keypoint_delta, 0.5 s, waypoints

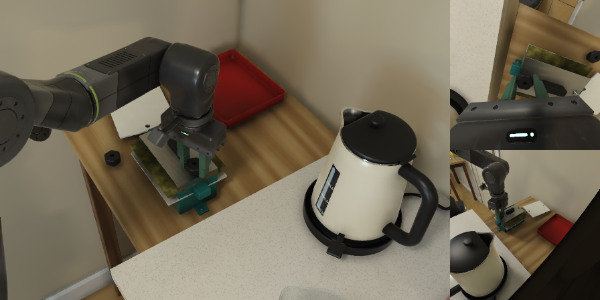R -37 725 632, 0 100 0, -84 1 54, 33. Camera 838, 2 73 68, 100 -3 0

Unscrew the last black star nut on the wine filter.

R500500500492500555508499446
